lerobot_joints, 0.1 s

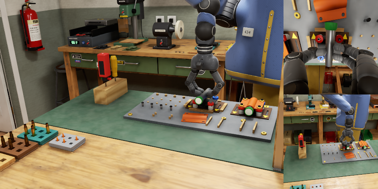R joints 128 14 -123 127 -51 17 -92, 563 14 64, 1 0 -100, 34 -94 0, 17, tips 0 -23 159, 15 16 160, -15 16 160. Torso joints 635. Camera 1515 794 515, -59 -74 -34, -77 64 -6
{"j1.pos": 128.0, "j2.pos": 14.1, "j3.pos": -123.2, "j4.pos": 126.5, "j5.pos": -51.4, "j6.pos": 16.8, "j7.pos": -92.4, "grip.pos": 11, "thumb_x.pos": 0.0, "thumb_y.pos": -23.5, "thumb_z.pos": 158.9, "index_x.pos": 15.2, "index_y.pos": 15.9, "index_z.pos": 159.9, "middle_x.pos": -15.2, "middle_y.pos": 15.9, "middle_z.pos": 159.7, "t1.pos": 634.5}

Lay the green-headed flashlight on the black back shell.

{"j1.pos": 127.6, "j2.pos": 14.0, "j3.pos": -123.4, "j4.pos": 127.1, "j5.pos": -50.8, "j6.pos": 16.1, "j7.pos": -93.8, "grip.pos": 1, "thumb_x.pos": 0.0, "thumb_y.pos": -15.1, "thumb_z.pos": 154.8, "index_x.pos": 15.2, "index_y.pos": 8.3, "index_z.pos": 156.4, "middle_x.pos": -15.2, "middle_y.pos": 9.2, "middle_z.pos": 156.4, "t1.pos": 634.6}
